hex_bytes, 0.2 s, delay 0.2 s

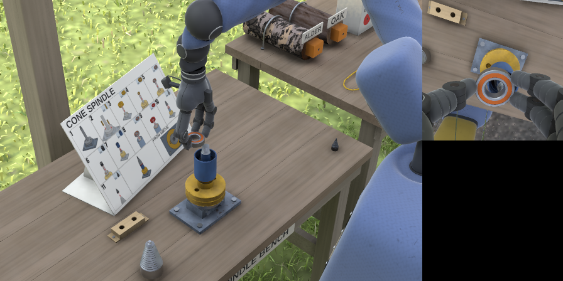R -37 1029 1306, 0 100 0, 49 0 87, 41, tips 0 -31 176, 15 32 178, -15 33 178. Base. Camera 1297, 0 62 78, 100 -1 0

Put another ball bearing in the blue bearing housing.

7F9813830800800800D2A800800800800800800800800800800800800
